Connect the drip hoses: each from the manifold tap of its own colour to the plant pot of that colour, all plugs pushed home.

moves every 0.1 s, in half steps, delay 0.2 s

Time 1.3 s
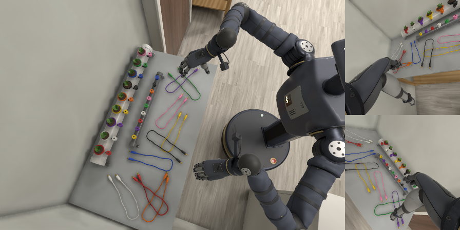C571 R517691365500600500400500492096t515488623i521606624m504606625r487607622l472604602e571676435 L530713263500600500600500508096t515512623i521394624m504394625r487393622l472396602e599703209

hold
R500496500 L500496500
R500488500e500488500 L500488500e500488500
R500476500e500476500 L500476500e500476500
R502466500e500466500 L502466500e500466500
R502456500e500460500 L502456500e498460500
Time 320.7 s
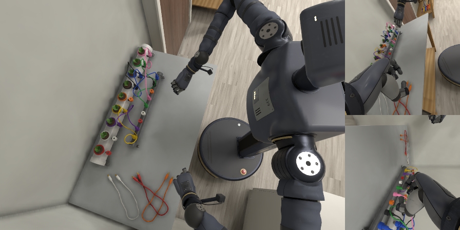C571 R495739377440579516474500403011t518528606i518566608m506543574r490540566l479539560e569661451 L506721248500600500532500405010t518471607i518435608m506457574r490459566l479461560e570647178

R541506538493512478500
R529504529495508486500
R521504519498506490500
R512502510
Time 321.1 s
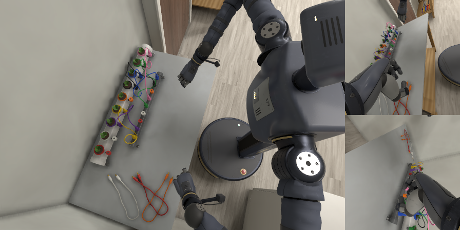C571 R506740386457589516465500406011t518528606i518566608m506543574r490540566l479539560e577654454 L506721248500600500532500405010t518471607i518435608m506457574r490459566l479461560e570647178

R504502504
hold
R500500500
hold
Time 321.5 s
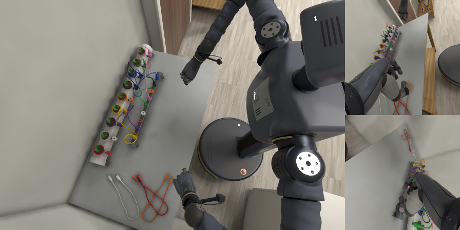C571 R508741388460590516463500407011t518528606i518566608m506543574r490540566l479539560e578653454 L506721248500600500532500405010t518471607i518435608m506457574r490459566l479461560e570647178

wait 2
B500500492
B500500477
R500500502 B500500459
R502500504 B500500446
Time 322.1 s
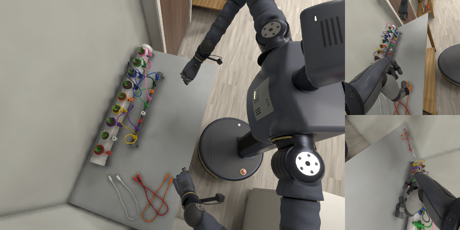C571 R510741390461590517461500408011t518528606i518566608m506543574r490540566l479539560e582653454 L504721250500600500530500405010t518471607i518435608m506457574r490459566l479461560e566647179

L498498504 B500500436
B500500430
L500500502 B500500429
B500500433
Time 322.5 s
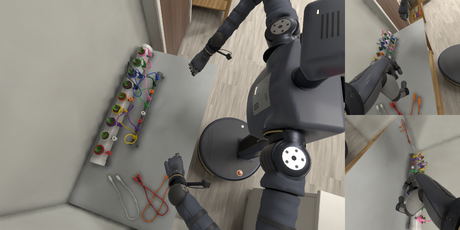C571 R525741406465590524445500416011t518528606i518566608m506543574r490540566l479539560e607653456 L494721269500600500512500401010t518471607i518435608m506457574r490459566l479461560e542647188

B500500441
B500500451
L500500498 B500500465
B500500482
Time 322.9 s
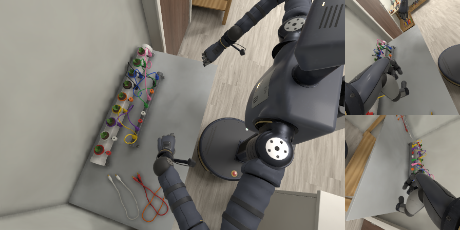C571 R543741418469590529431500428011t518528606i518566608m506543574r490540566l479539560e633653453 L488721290500600500494500400010t518471607i518435608m506457574r490459566l479461560e520647201

R498500498 L500500496
hold
hold
hold
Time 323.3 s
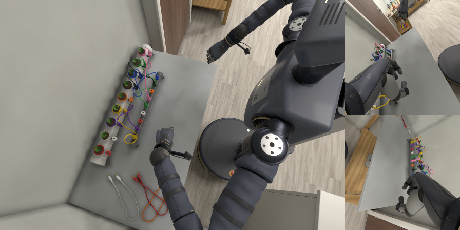C571 R546741420470590531429500430011t518528606i518566608m506543574r490540566l479539560e637653451 L487721293500600500491500400010t518471607i518435608m506457574r490459566l479461560e516647203

hold
L486502493500492500500
L469504483500482500500
L459506476500472500500
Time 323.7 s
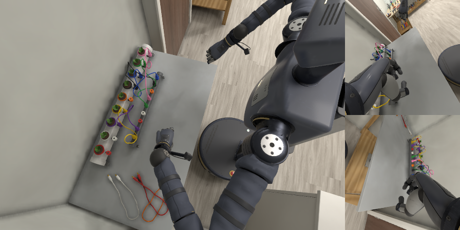C571 R546741420470590531429500430011t518528606i518566608m506543574r490540566l479539560e637653452 L486721292500600500493500400010t518471607i518435608m506457574r490459566l479461560e517647203

L455506474500466500500
L453506474500464500500
L453506476500464500500
L453506476500464502500
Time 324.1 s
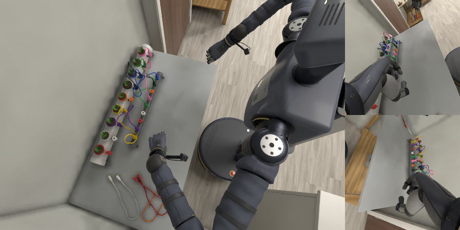C571 R546741420470590531429500430011t518528606i518566608m506543574r490540566l479539560e637653452 L477722287501600500516500401010t518471607i518435608m506457574r490459566l479461560e519648201

L453506474500462502500
L453506474500462500500
L453506474500464500500
L453506476500464500500
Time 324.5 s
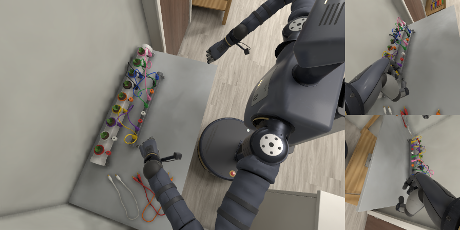C571 R546741420470590531429500430011t518528606i518566608m506543574r490540566l479539560e637653452 L467724282501600500543500410010t518471607i518435608m506457574r490459566l479461560e521648200

L453506474500464500500
L453506474500464502500
L453506474498462502500
L453506476498462500500
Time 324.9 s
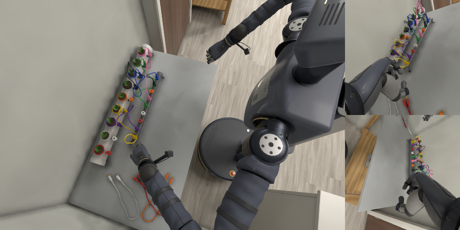C571 R546741420470590531429500430011t518528606i518566608m506543574r490540566l479539560e637653452 L456725276500600501565500424010t518471607i518435608m506457574r490459566l479461560e520648201

L453506476500462500500
L453506476500464500500
L455506474500464500500
L455506474500462502500
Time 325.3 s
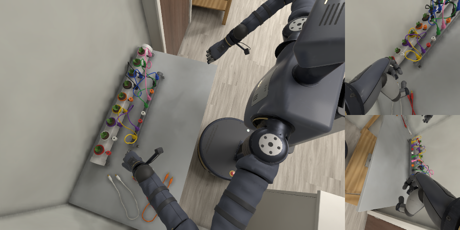C571 R546741420470590531429500430011t518528606i518566608m506543574r490540566l479539560e637653452 L446727271500600500583500445010t518471607i518435608m506457574r490459566l479461560e517648203

L455506474500462502500
L453504476500464500500
L453506476500464500500e471496519
L453506476498462500500
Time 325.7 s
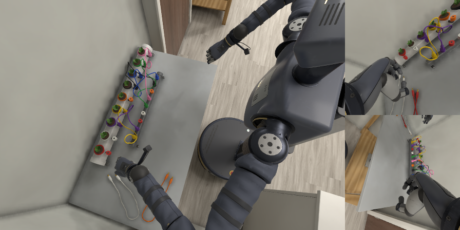C571 R546741420470590531429500430011t518528606i518566608m506543574r490540566l479539560e637653452 L436728265500600501595500469010t518471607i518435608m506457574r490459566l479461560e513649205

L453504476498462500500
L455508474500464500500
L455508474500464502500
L455512476500462500500
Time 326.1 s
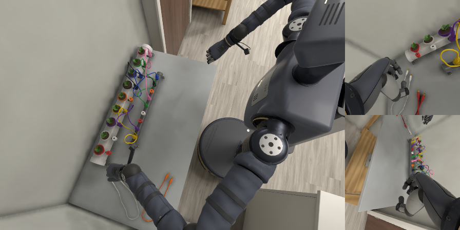C571 R546741420470590531429500430011t518528606i518566608m506543574r490540566l479539560e637653452 L426729260500600500600500496010t518471607i518435608m506457574r490459566l479461560e507649210

L459520480500462500500
L465532483498464500500
L471540485498464500500
L478546489500464500500
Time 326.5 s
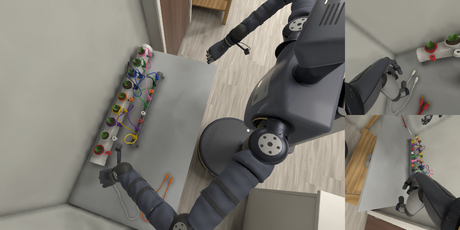C571 R546741420470590531429500430011t518528606i518566608m506543574r490540566l479539560e637653452 L418734255500600500597500524010t518471607i518435608m506457574r490459566l479461560e501651217

L484550491500464502500
L488552492498464502500e468522547
L492552494498462500500
L494550498500462500500
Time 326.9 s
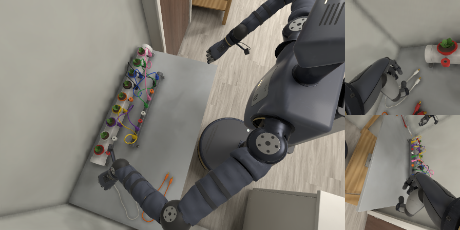C571 R546741420470590531429500430011t518528606i518566608m506543574r490540566l479539560e637653452 L414745253500600500587500549010t518471607i518435608m506457574r490459566l479461560e494656226

L496554498500464500500
L496552498500470500500
L498550498498478500500
L500540500500488500500
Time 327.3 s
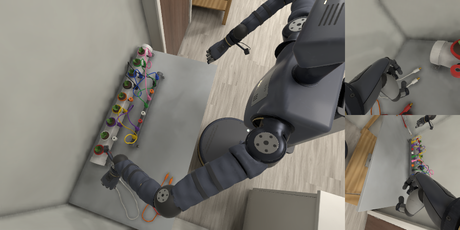C571 R546741420470590531429500430011t518528606i518566608m506543574r490540566l479539560e637653452 L413756252500600500572500570010t518471607i518435608m506457574r490459566l479461560e490663236

L500528502
L500514500
hold
L500500498
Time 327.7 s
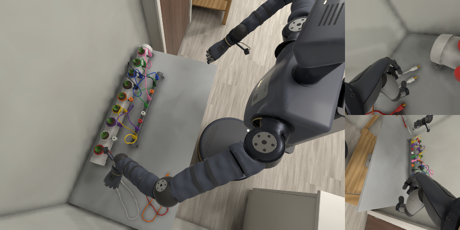C571 R546741420470590531429500430011t518528606i518566608m506543574r490540566l479539560e637653452 L412762252500600500568500573010t518471607i518435608m506457574r490459566l479461560e489668241

L500500500
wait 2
L502524494506506508500
L502546490513512514500
L504554492
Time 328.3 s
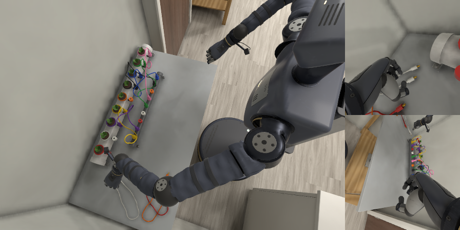C571 R546741420470590531429500430011t518528606i518566608m506543574r490540566l479539560e637653452 L412764252498600502569500572010t518471607i518435608m506457574r490459566l479461560e489668240

L502548498504504504500e501526520
L500540502
L500528500
L500520500
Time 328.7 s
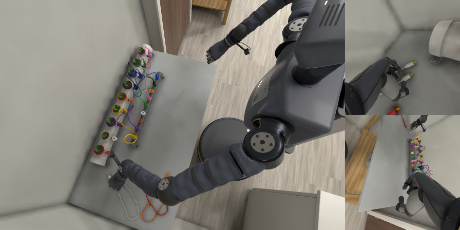C571 R546741420470590531429500430011t518528606i518566608m506543574r490540566l479539560e637653452 L412774251494600507572500569010t518471607i518435608m506457574r490459566l479461560e490674242

L500512500
L500506500
hold
L500502500t500495500i500504500
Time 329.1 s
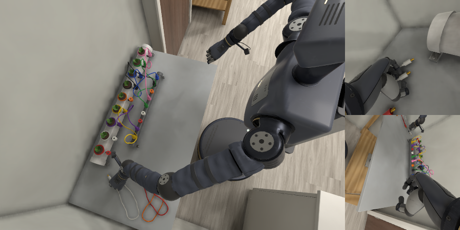C571 R546741420470590531429500430011t518528606i518566608m506543574r490540566l479539560e637653452 L412777251494600506572500569010t518471607i518435608m506457574r490459566l479461560e491677244

Li500505500
Li500505500
Li501505500
Li501505500
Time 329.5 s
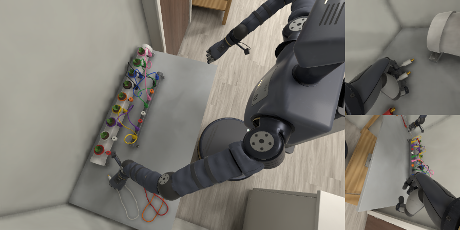C571 R546741420470590531429500430011t518528606i518566608m506543574r490540566l479539560e637653452 L412777251494600506572500569004t518467607i518439608m506457574r490459566l479461560e491677244

Lt500501500i500501500
Lt500496497i501506497m500500499r500500499l500500499
Lt501488493i502512492m500500497r500500497l500500497
Lt502483490i503516489
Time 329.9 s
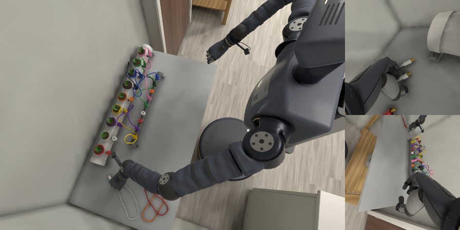C571 R546741420470590531429500430011t518528606i518566608m506543574r490540566l479539560e637653452 L412777251494600506572500569003t518467606i518441608m506457574r490459566l479461559e491677244

Li503515491m500500497r500500497
Lt502483491i503516491m500500497r500500497l501499498
Lm500500497l501499498
Lm500500497r499500497l501499498
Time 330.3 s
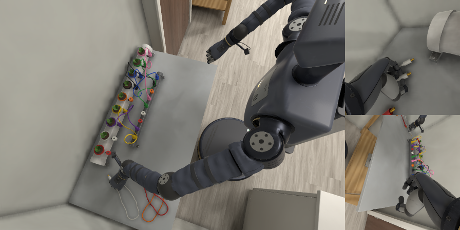C571 R546741420470590531429500430011t518528606i518566608m506543574r490540566l479539560e637653452 L412778251494600506572500569000t518465605i519443607m506457570r491459562l479461556e491677244

L500498500m500500497r499500497l500500498
L500488500
L502476500500504500500i503517490m500500497r500499497l500500498
L506458498500510500500
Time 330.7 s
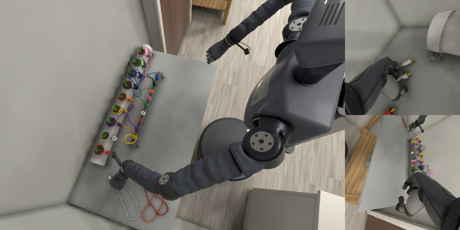C571 R546741420470590531429500430011t518528606i518566608m506543574r490540566l479539560e637653452 L412777251494600506572500569000t518465605i519443607m506457566r490460559l479460554e491676244

L508444498500518500500
L514436495500528500500m500499499r500499499l500499499
L520432495500534500500e521442431
L526432495500538498500e529442431
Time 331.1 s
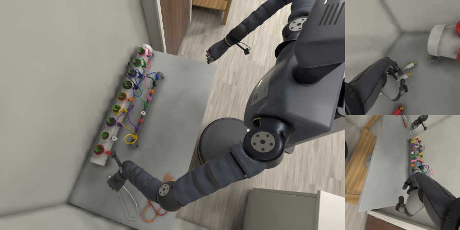C571 R546741420470590531429500430011t518528606i518566608m506543574r490540566l479539560e637653452 L414766251495600507581500559000t518465605i519443607m506456564r490459557l478460552e492667233

L532434495500538498500e534450435
L536434493500538500500
L538434493500538500500
L540434492500538498500
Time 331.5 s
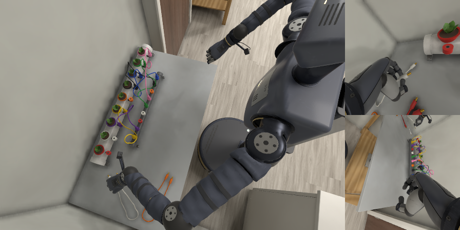C571 R546741420470590531429500430011t518528606i518566608m506543574r490540566l479539560e637653452 L421751250497600507594500535000t518465605i519443607m506456563r490458556l478459551e500656218

L540434492500538498500
L540432492498538500500
L540430492498538500500
L540430492498538500500
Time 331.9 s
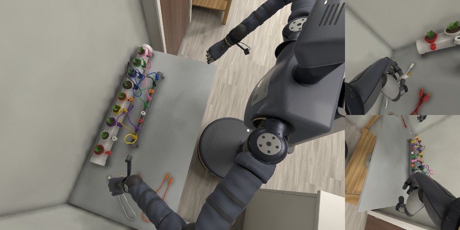C571 R546741420470590531429500430011t518528606i518566608m506543574r490540566l479539560e637653452 L429737248499600507600500507000t518465605i519443607m506456563r490458556l478459551e512650206

L540428494498540498500
L540426494498540498500
L540424492498538500500
L540422492498538500500
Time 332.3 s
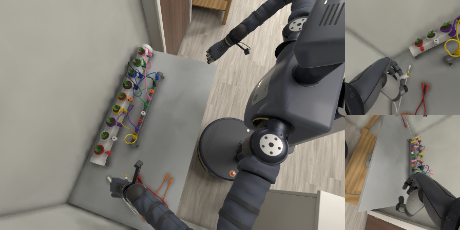C571 R546741420470590531429500430011t518528606i518566608m506543574r490540566l479539560e637653452 L438721247501600505598500479000t518465605i519443607m506456563r490458556l478459551e525648198

L540420494496538500500
L538416497496540500500e542508486
L538414499496540502500e530512491
L536412505496538502500
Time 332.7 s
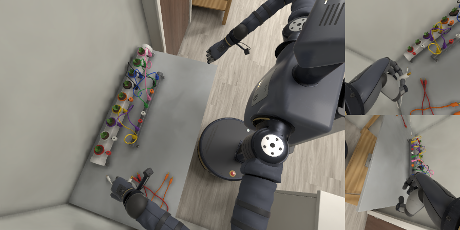C571 R546741420470590531429500430011t518528606i518566608m506543574r490540566l479539560e637653452 L446704246501600503588500453000t518465605i519443607m506456563r490458556l478459551e536648194

L534412509496538502500
L533408517496538502500
L531406525496538502500
L527408535494538502500
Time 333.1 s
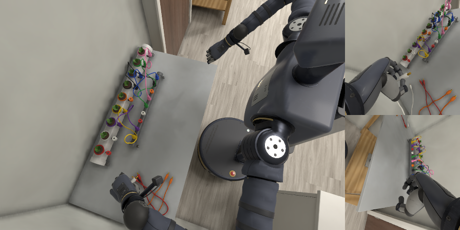C571 R546741420470590531429500430011t518528606i518566608m506543574r490540566l479539560e637653452 L454685247499600500572501430000t518465605i519443607m506456563r490458556l478459551e539649193

L526416545494538504500
L532430563496536504500
L539444581496536504500
L545458590496536506500
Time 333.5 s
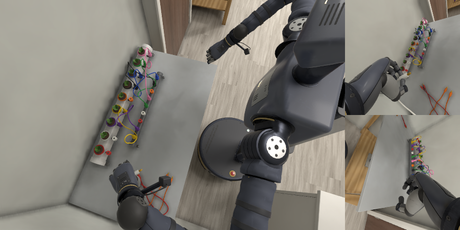C571 R546741420470590531429500430011t518528606i518566608m506543574r490540566l479539560e637653452 L460667257495600497550500413000t518465605i519443607m506456563r490458556l478459551e533647195

L548470594498534508500
L550478596498532508500
L550484596498530508500
L550488596498530508500
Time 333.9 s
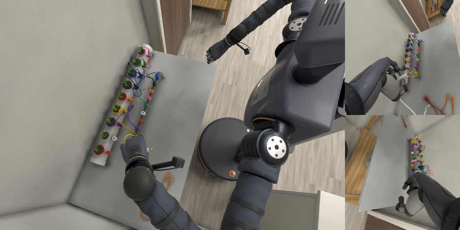C571 R546741420470590531429500430011t518528606i518566608m506543574r490540566l479539560e637653452 L470660277489599497526500403000t518465605i519443607m506456563r490458556l478459551e524644198

L550490598500528508500
L550492598500528508500e449470538
L550496596500526510500
L550496596500524510500
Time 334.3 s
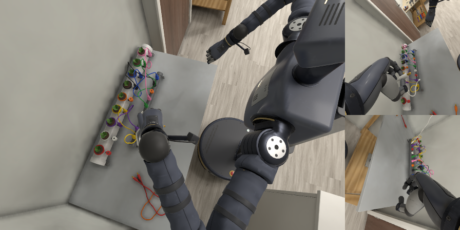C571 R546741420470590531429500430011t518528606i518566608m506543574r490540566l479539560e637653452 L480658298482598499505500400000t518465605i519443607m506456563r490458556l478459551e513639206

L550498596502524510500
L550498596502522510500e444468564
L550500596502520510500e449460570
L550500596502520512500
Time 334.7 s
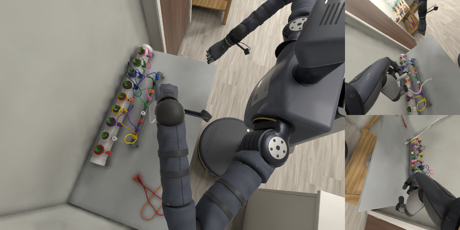C571 R546741420470590531429500430011t518528606i518566608m506543574r490540566l479539560e637653452 L491657319475597503488500401000t518465605i519443607m506456563r490458556l478459551e501632218

L552502596504518512500
L552504596504518512500
L550504596504518512500
L550506596504516512500e470466603
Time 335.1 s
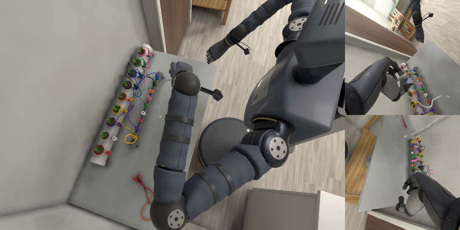C571 R546741420470590531429500430011t518528606i518566608m506543574r490540566l479539560e637653452 L501658340467594508474499403000t518465605i519443607m506456563r490458556l478459551e491625237

L550508596506516512500t503484491i504517488m500499499r500499499l500499499e480468605
L550510594507514514500e486472607
L550512594507514514500e492480610
L550514594507512514500e498484612
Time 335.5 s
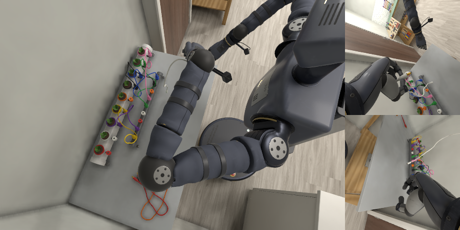C571 R546741420470590531429500430011t518528606i518566608m506543574r490540566l479539560e637653452 L512659361460590515463499407001t518465605i519443607m506455563r490457556l478458551e485618260

L550520592509512514500e504492610
L547528590509510514500e510498608
L543538586509510514500
L535560569509508516500
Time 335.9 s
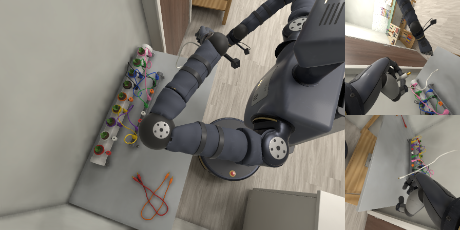C571 R546741420470590531429500430011t518528606i518566608m506543574r490540566l479539560e637653452 L522664381453585523455499411001t518465605i519443607m506455562r490457555l478458551e486615284

L520582543511506516500
L492594512511506516500
L469598487511504516500
L449594470511504516500e475572465
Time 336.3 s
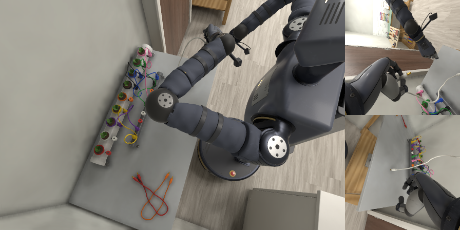C571 R546741420470590530429500430011t518528606i518566608m506543574r490540566l479539560e637653452 L526679392445578531450499413001t518465605i519443607m506455562r490457555l478458551e487625298

L443580466511502516500
L461548477
L488516490
hold
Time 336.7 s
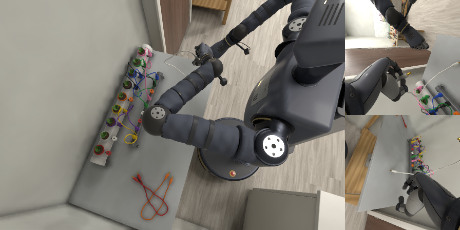C571 R546741420470590531429500430011t518528606i518566608m506543574r490540566l479539560e637653452 L516695386439570536449500414001t518465605i519443607m506455562r490457555l478458551e482638290

hold
hold
L467526483504500508500
L435554466509500514500
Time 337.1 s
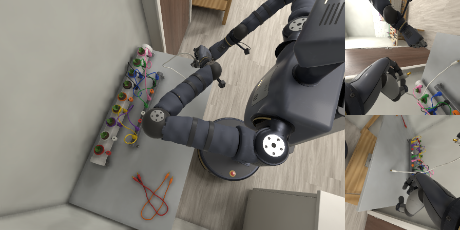C571 R546741420470590531429500430011t518528606i518566608m506543574r490540566l479539560e637653452 L516695386439570536449500414001t518465605i519443607m506455562r490457555l478458551e482638290

L420568453509498516500
L418562449511498518500
L422560449511496518500e501556418
L424558449511496518500
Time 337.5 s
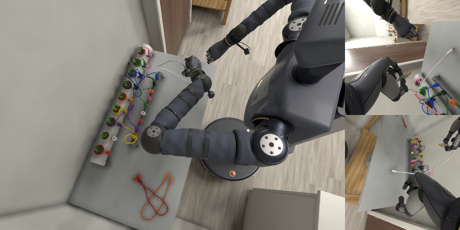C571 R546741420470590531429500430011t518528606i518566608m506543574r490540566l479539560e637653452 L500707378431560540450500413001t518465605i519443607m506455562r490457555l478458551e480651275

L426554445509494518500
L426554441509492520500
L426550437511492520500
L427548435511490520500e531550425
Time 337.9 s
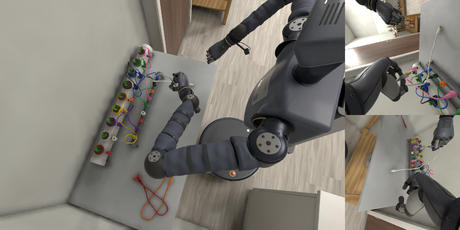C571 R546741420470590530429500430011t518528606i518566608m506543574r490540566l479539560e637653452 L484719366422548540454500411001t518465605i519443607m506455562r490457555l478458551e483662257

L429546433511490520500e531538433
L433548432509490522500
L433550432509488522500
L434556438509486522500
